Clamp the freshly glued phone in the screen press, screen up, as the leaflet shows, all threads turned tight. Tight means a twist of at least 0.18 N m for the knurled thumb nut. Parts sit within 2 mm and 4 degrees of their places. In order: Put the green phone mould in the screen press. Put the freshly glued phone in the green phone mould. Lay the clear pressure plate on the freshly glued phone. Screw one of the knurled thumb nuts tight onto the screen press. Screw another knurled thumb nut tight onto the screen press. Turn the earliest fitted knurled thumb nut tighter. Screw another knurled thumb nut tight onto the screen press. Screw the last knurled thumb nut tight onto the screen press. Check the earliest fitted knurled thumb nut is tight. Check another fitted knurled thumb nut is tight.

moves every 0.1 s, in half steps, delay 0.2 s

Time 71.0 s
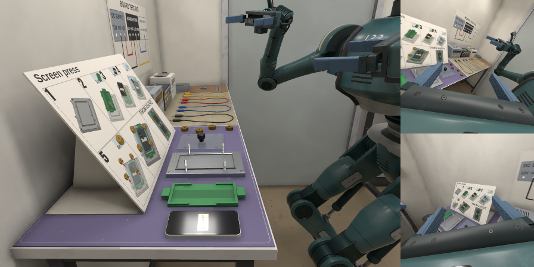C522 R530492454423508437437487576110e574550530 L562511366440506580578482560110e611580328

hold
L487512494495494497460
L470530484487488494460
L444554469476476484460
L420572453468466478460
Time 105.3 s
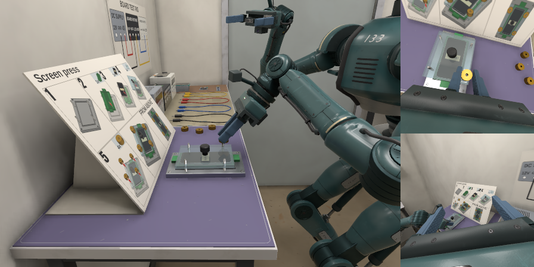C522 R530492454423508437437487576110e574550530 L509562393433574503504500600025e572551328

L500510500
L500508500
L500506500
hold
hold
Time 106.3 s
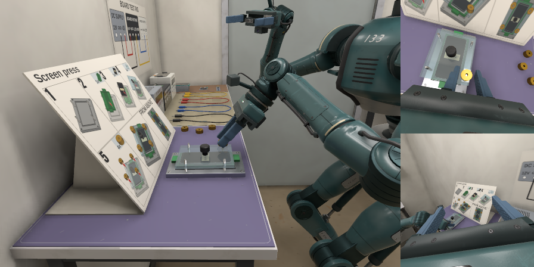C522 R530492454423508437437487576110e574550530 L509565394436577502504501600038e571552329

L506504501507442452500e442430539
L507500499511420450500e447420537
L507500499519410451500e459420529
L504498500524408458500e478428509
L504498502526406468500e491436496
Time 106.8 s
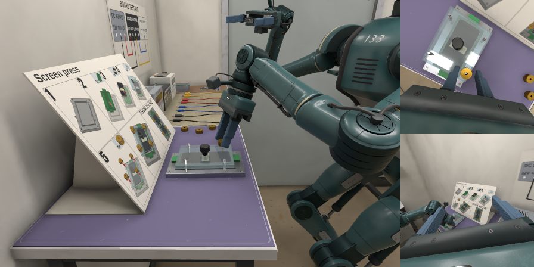C522 R530492454423508437437487576110e574550530 L510566393479597489452499588038e559535337

L504498502522406482500e497456492
L502498501513406491500
L502500501506406496500
L501500503503408499500
L500500500500416500500
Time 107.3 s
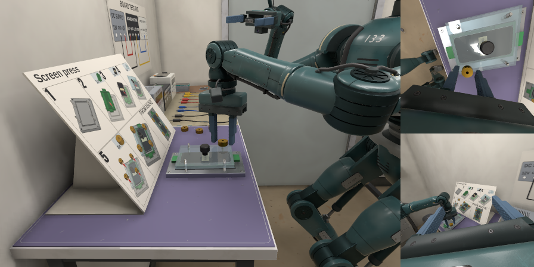C522 R530492454423508437437487576110e574550530 L511566393500600499404500529038e558527337

L500502500500426500500
L500502500500448500500
L500500500500470500500
L500498500500486500500
L500500500500494500500
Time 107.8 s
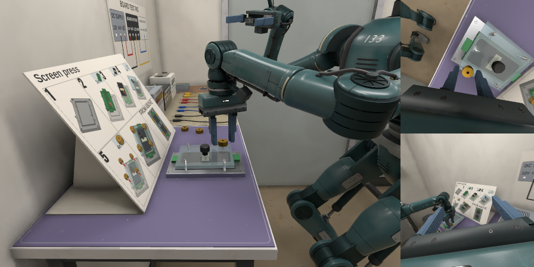C522 R530492454423508437437487576110e574550530 L511566393500600500406500467038e558528337

hold
hold
hold
L500502500500550500481
L499504497500600500500
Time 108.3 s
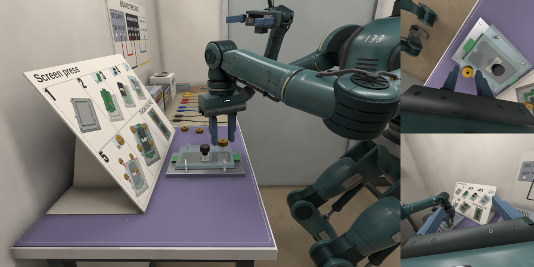C522 R530492454423508437437487576110e574550530 L511566393500600500407500462038e558528337

L499502497502620501500
L500502500502622501500
L500502500502622501500
L500502500500622500500
L500502500502624501500
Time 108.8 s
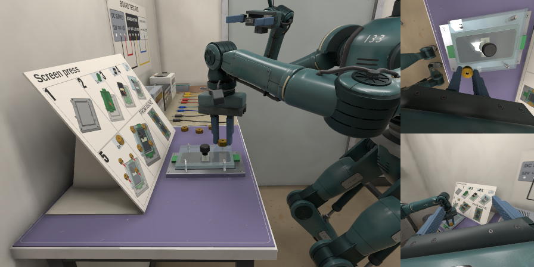C522 R530492454423508437437487576110e574550530 L511566393500600500419500559025e558527336

L500502500502624501500
L500502500502624501500
L500502500502622501500
L500502500502622501500
L500502500502622501500
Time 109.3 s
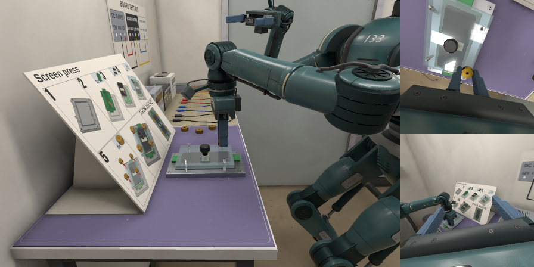C522 R530492454423508437437487576110e574550530 L511566393500600500518500598025e558525336

L500502500502622501500
L499502502502622501500
L499502502503622499500
L499502502503624499500
L500500500502624501500
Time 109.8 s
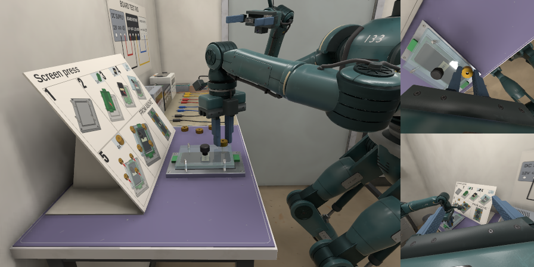C522 R530492454423508437437487576110e574550530 L511567393500600500596500528025e559524336

L500500500502622501500
L499500502502622501500
L499500502502624501500
L499500502502624501500
L499500502502622501500
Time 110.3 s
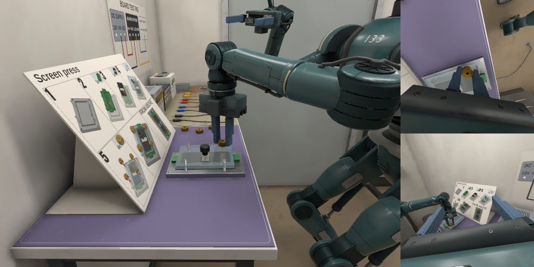C522 R530492454423508437437487576110e574550530 L511567393500600500567500425025e559523335

L500500500502622501500
L500502500502622501500
L500502500502622501500
L499502502502614501500
L500500500500574500500
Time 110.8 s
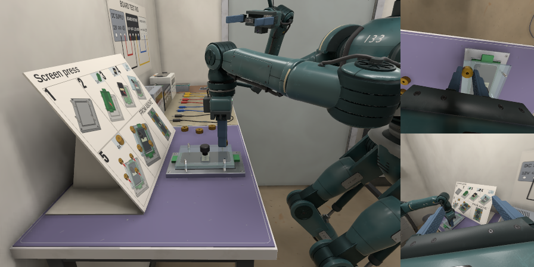C522 R530492454423508437437487576110e574550530 L511567393500600500462500407025e559523335

hold
hold
hold
L500500500500450500510e501496498
L500500500500400500508
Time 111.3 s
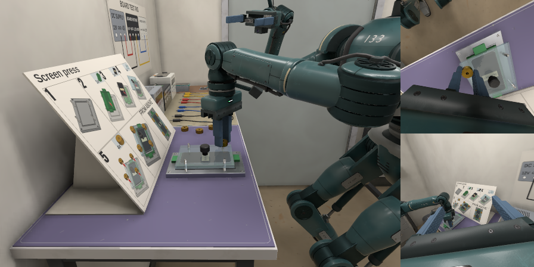C522 R530492454423508437437487576110e574550530 L511567393500600500435500424025e559523335

L500500500500378500500
L500502500500378500500
L500502500498378499500
L500500500499378497500
L499500502500378500500
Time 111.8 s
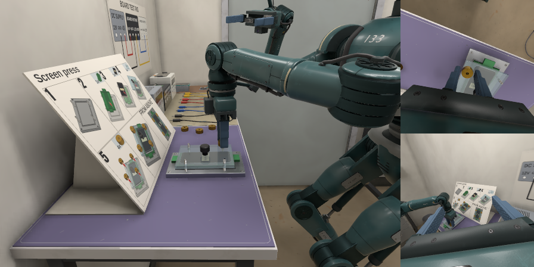C522 R530492454423508437437487576110e574550530 L511567393500600500530500404033e559523335

L500500500500376500500
L500500500498376499500
L501500498498378499500
L500500500500378500500
L500500500500378500500
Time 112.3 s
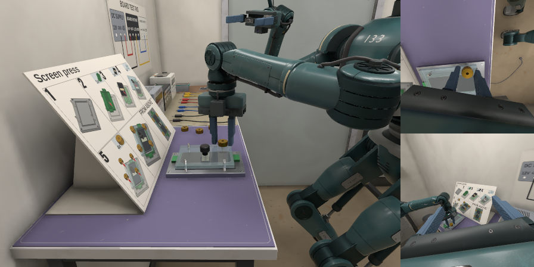C522 R530492454423508437437487576110e574550530 L511567393500600500599500485033e559524336

L500500500498378499500
L500500500498378499500
L500500500498376499500
L500500500498376499500
L500500500498376499500
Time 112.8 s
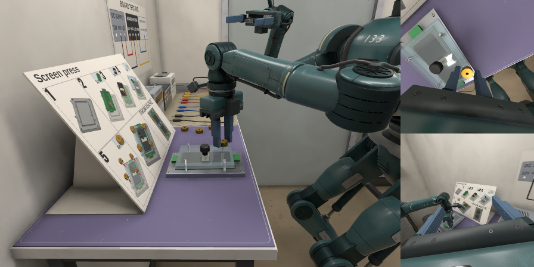C522 R530492454423508437437487576110e574550530 L511567393500600500557500582033e558525336

L500500500500378500500
L500500500499378502500
L500500500498378499500
L500500500498378499500
L500500500498378499500
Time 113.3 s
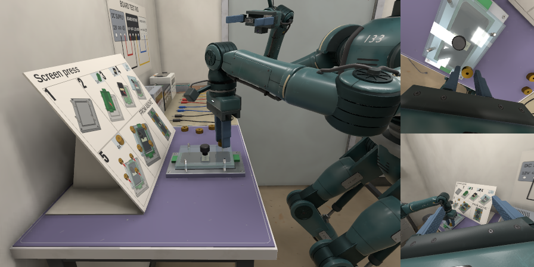C522 R530492454423508437437487576110e574550530 L511567393500600500451500587033e559526336

L500500500498376499500
L500500500498378499500
L500502500498378499500
L500500500500384500500e501500498
L500500500500426500500
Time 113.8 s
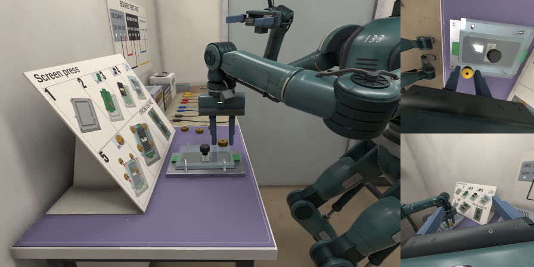C522 R530492454423508437437487576110e574550530 L511567393500600500400500495033e558528337

L500500500500472500500
hold
hold
L500498500500550500486
L500498500502600501500
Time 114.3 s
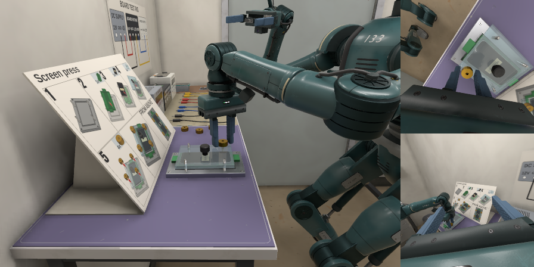C522 R530492454423508437437487576110e574550530 L511567393500600500407500462033e559528336

L500498500502622501500
L500500500500622500500
L500500500500622500500
L500500500502622501500
L500500500502622501500
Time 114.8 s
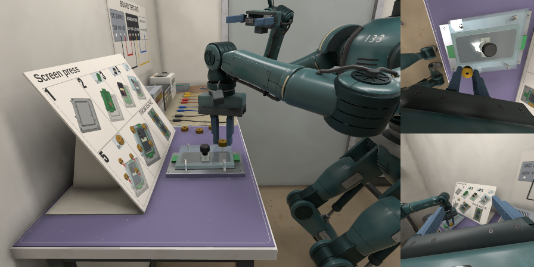C522 R530492454423508437437487576110e574550530 L511567393501600500419501559025e558526336

L500500500502624501500
L500500500502624501500
L500500500502622501500
L500500500502622501500
L499500502502624501500
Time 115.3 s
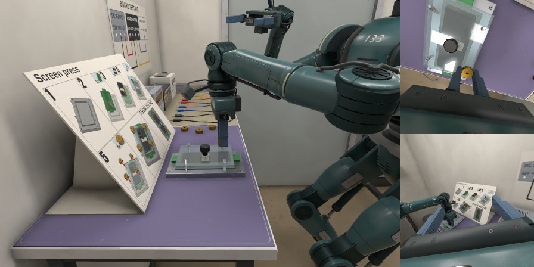C522 R530492454423508437437487576110e574550530 L511567393500600499517501599025e558525336

L499500502502624501500
L499500502502622501500
L500500500503622499500
L500500500503622499500
L500500500502622501500
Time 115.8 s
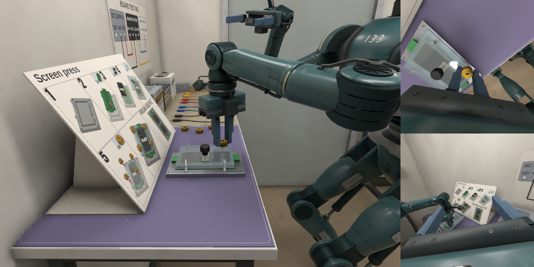C522 R530492454423508437437487576110e574550530 L511567393500600500596500528025e559524336

L500500500502624501500
L500500500500624500500
L500500500500622500500
L498500499502622501500
L498500499502622501500
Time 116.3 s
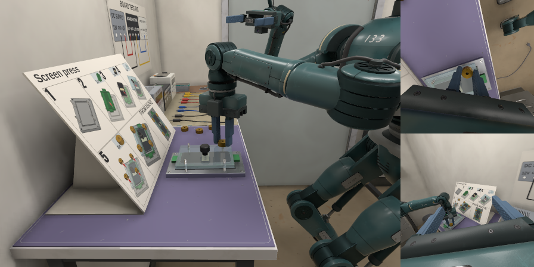C522 R530492454423508437437487576110e574550530 L511567393500600500558500419025e559523335

L498500499502622501500
L499500502502624501500
L499500502502624501500
L499500502502614501500
L499500502502574501500
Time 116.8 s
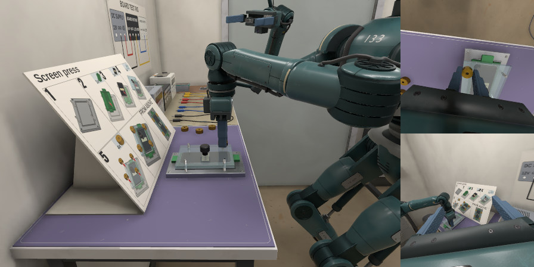C522 R530492454423508437437487576110e574550530 L511567393500600500462500407025e559523335

hold
hold
hold
L499500502500450500510
L499500502500400500508
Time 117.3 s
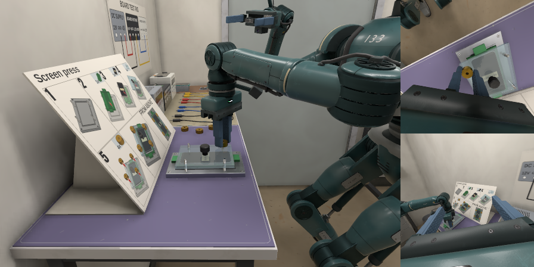C522 R530492454423508437437487576110e574550530 L511567393500600500435500424025e559523335

L500500500500378500500
L500500500500378500500e502494496
L500500500500376500500
L500500500498376499500
L500500500498378499500
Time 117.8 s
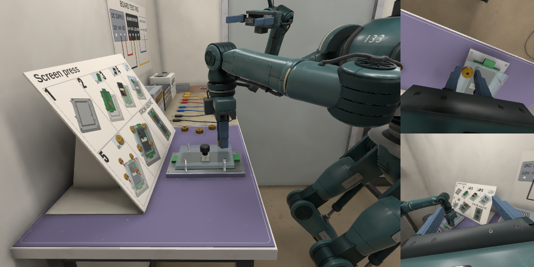C522 R530492454423508437437487576110e574550530 L511567393500600500530500405033e559522335

L500500500500378500500
L500500500500376500500
L500500500498376499500
L500500500498378499500
L500500500498378499500
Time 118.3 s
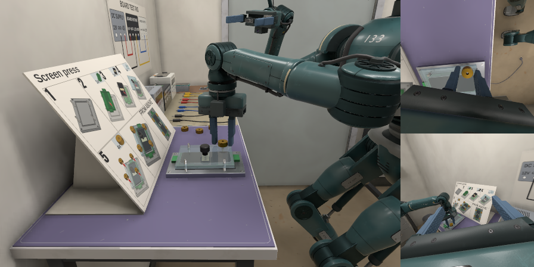C522 R530492454423508437437487576110e574550530 L511567393500600500599500485033e559523335

L501500498500378500500
L500500500500378500500
L500500500498378499500
L500500500498378499500
L500500500498378499500
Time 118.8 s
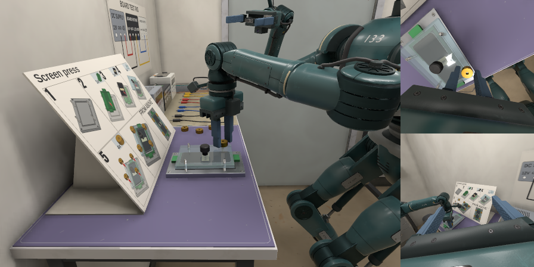C522 R530492454423508437437487576110e574550530 L511567393500600500557500582033e559524336

L500500500498378499500
L500500500498376499500
L500500500498378499500
L500500500498378499500
L500502500498376499500
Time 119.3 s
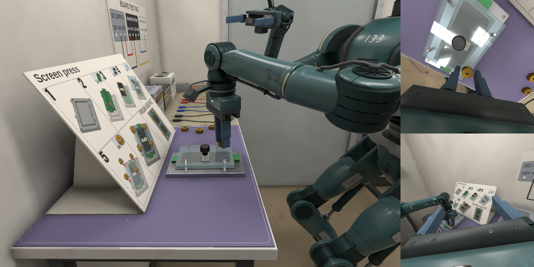C522 R530492454423508437437487576110e574550530 L511567393501600500442500581033e558525336

L500502500497376501500
L500500500497378501500
L500498500500378500500
L500500500500386500500
L500500500500426500500
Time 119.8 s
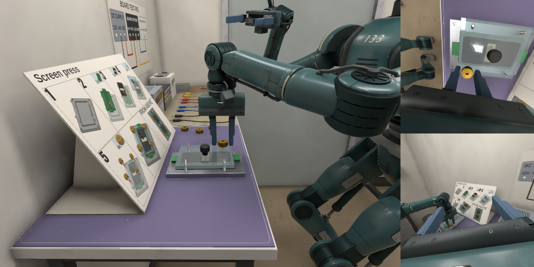C522 R530492454423508437437487576110e574550530 L511567393500600500400500494033e559527336

hold
hold
hold
L500502500500550500486
L500502500500598500500
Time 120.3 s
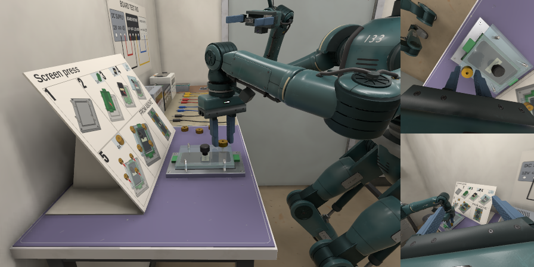C522 R530492454423508437437487576110e574550530 L511567393500600500407500462033e559527336

L500500500500620500500
L500500500500622500500
L500500500502624501500
L500500500502624501500
L500500500502622501500
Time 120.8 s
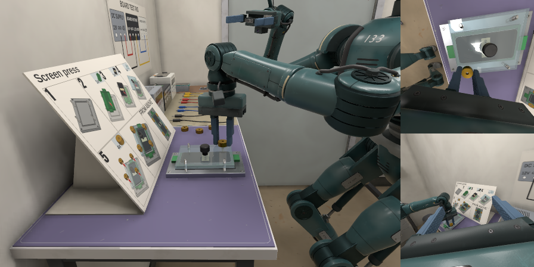C522 R530492454423508437437487576110e574550530 L511567393500600500419500559025e558526336

L500500500502622501500
L500500500502624501500
L500500500502624501500
L500500500502622501500
L499500502502622501500
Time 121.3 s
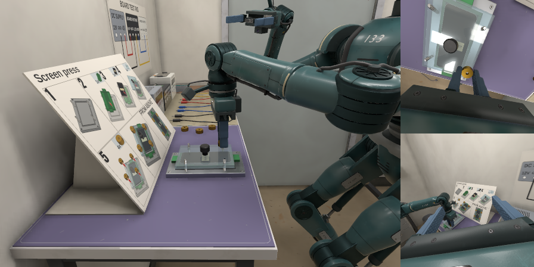C522 R530492454423508437437487576110e574550530 L511567393500600500517500598025e559525336

L499500502502624501500
L499500502502624501500
L499500502503622499500
L499500502503622499500
L499500502502622501500
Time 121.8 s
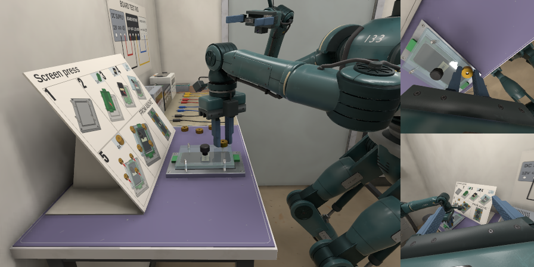C522 R530492454423508437437487576110e574550530 L511567393500600500596500528025e559524335

L499500502502622501500
L499500502502624501500
L499500502502624501500
L499500502502624501500
L499500502502622501500
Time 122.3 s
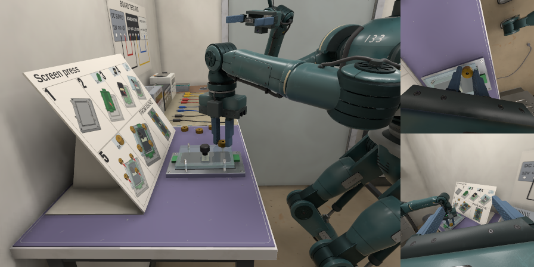C522 R530492454423508437437487576110e574550530 L511567393500600500567500426025e559523335

L499500502502622501500
L499500502502624501500
L500500500502624501500
L500500500502616501500
L500500500500572500500
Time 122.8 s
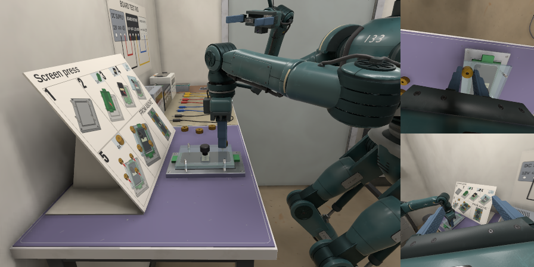C522 R530492454423508437437487576110e574550530 L511567393500600500462500407025e559523335

L500500500500528500500
hold
hold
L500500500500450500510
L500500500500400500508
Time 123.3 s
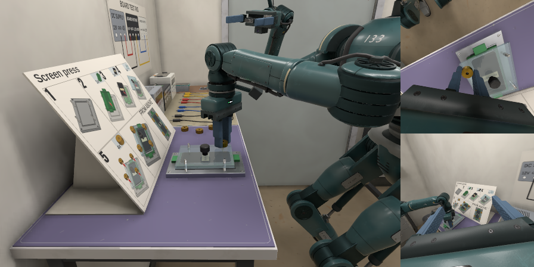C522 R530492454423508437437487576110e574550530 L511567393500600500434500424025e559523335

L500500500500378500500
L500500500498378499500
L500500500499378497500
L500500500500378500500e501498498
L500500500500378500500
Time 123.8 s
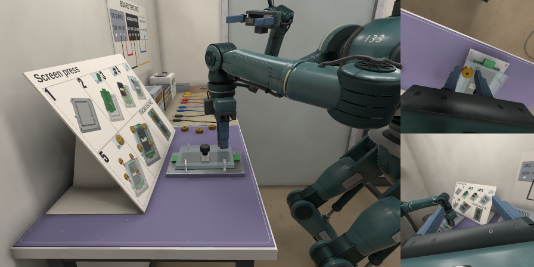C522 R530492454423508437437487576110e574550530 L511567393500600500530500405033e559523335

L500500500498378499500
L500500500498376499500
L500500500498378499500
L500500500500378500500
L500502500500376500500
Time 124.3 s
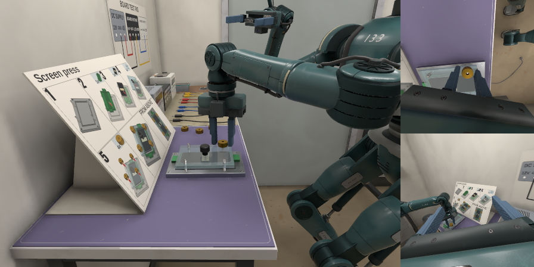C522 R530492454423508437437487576110e574550530 L511567393500600500599500485033e559524336

L500500500498376499500
L500500500498378499500
L500500500498378499500
L501500498498378499500
L500500500498378499500
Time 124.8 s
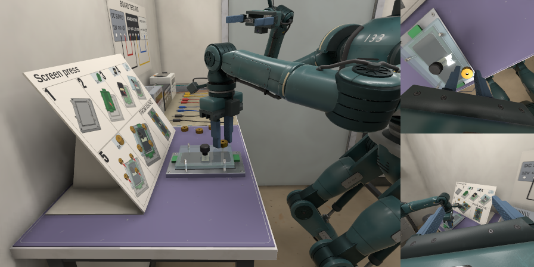C522 R530492454423508437437487576110e574550530 L511567393500600500557500582033e558525336

L500500500497376501500
L500500500497378501500
L500500500500378500500
L500500500500378500500
L500500500498376499500
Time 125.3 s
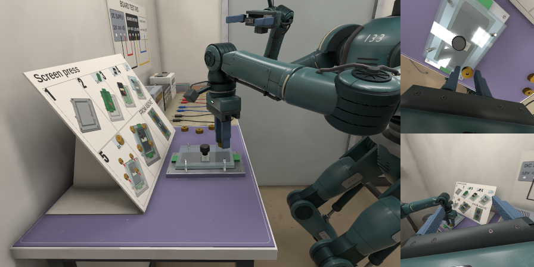C522 R530492454423508437437487576110e574550530 L511567393500600500451500587033e559526336

L501500503498378499500
L500500500498378499500
L500500500498378499500
L500500500500384500500
L500500500500426500500
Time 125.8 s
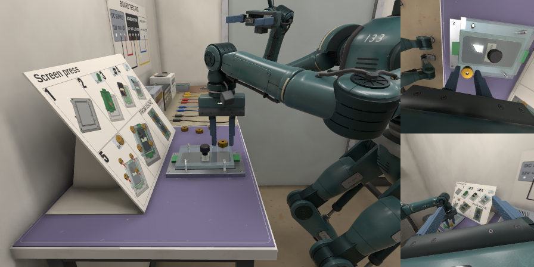C522 R530492454423508437437487576110e574550530 L511567393500600500400500494033e558528337

L500500500500472500500
hold
hold
L500500500500550500486
L500500500500600500500
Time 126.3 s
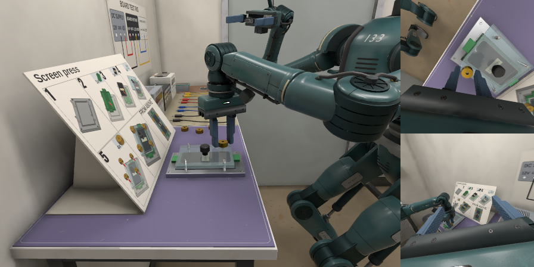C522 R530492454423508437437487576110e574550530 L511567393500600500408500462033e559529337

L500500500502622501500
L500500500502622501500
L500500500502622501500
L500500500500624500494
L500500500502624501500
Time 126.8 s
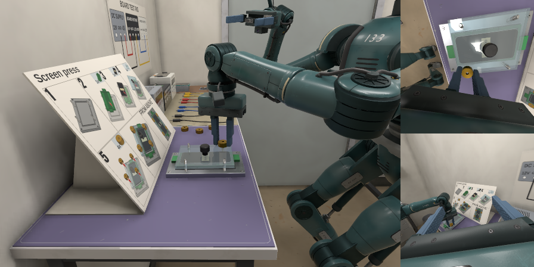C522 R530492454423508437437487576110e574550530 L511567393501600500426500567025e559527336

L498500499502622501500
L498500499502622501500
L498500499502622501500
L497500501502622501500
L499500502502622501500
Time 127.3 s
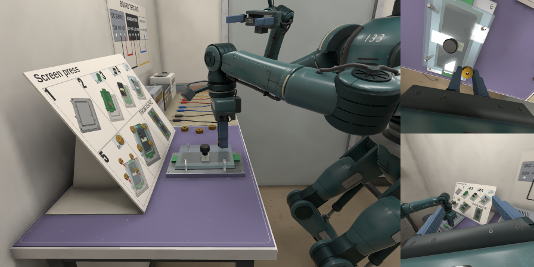C522 R530492454423508437437487576110e574550530 L511567393501600499517501599025e558526336

L499500502504624502500
L499500502504624502500
L499500502503622499500
L499500502503622499500
L499500502502624501500
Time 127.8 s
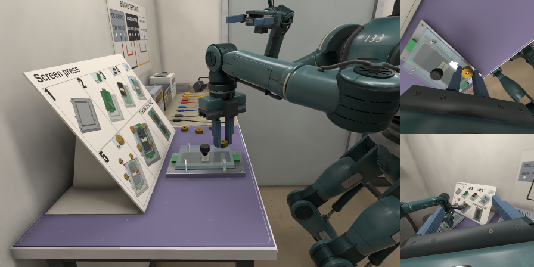C522 R530492454423508437437487576110e574550530 L511567393500600499596500528025e559525336

L499500502502624501500
L499500502502622501500
L499500502502622501500
L499500502502624501500
L499500502502622501500
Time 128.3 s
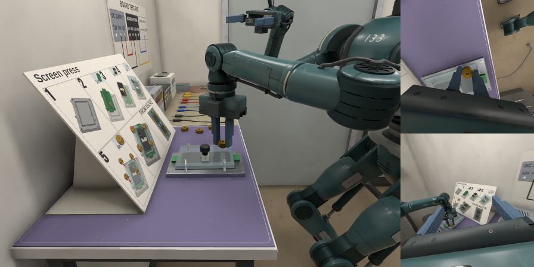C522 R530492454423508437437487576110e574550530 L511568393500600500567500426025e559524335

L499500502502622501500
L500500500503622499500
L500500500503624499500
L500500500502614501500
L500500500502574501500
